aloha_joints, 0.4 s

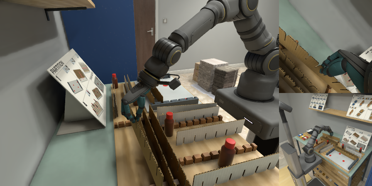R joints 1 34 19 84 -32 29 31, 616 126 125, 0 1 -100, 100 6 0, 0, tips 12 33 105, 18 44 105, 3 45 104. Torso joints 584. Base. Camera 662 514 402, -15 -89 -44, -98 19 -5
[0.021, 0.600, 0.337, 1.471, -0.553, 0.502, 0.548, 0.00, 0.012, 0.033, 0.105, 0.018, 0.044, 0.105, 0.003, 0.045, 0.104, 0.584, 0.000, 0.000, 0.000]

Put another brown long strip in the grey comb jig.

[0.222, 0.422, 0.454, 1.540, -0.383, 0.596, 0.327, 0.00, 0.013, 0.044, 0.101, 0.017, 0.038, 0.102, 0.004, 0.043, 0.102, 0.583, 0.000, 0.000, 0.000]
